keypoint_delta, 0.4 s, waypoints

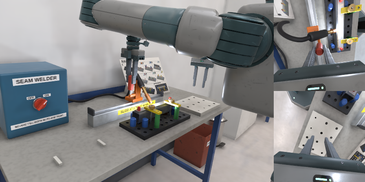R 406 286 1182, 0 100 0, -88 0 47, 44. L -16 243 1006, 0 100 0, 70 0 -71, 30. Base. Camera 444, 2 28 96, 100 -6 0

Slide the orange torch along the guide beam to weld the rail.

R500500500 L504500504481500521522500480 B500500500
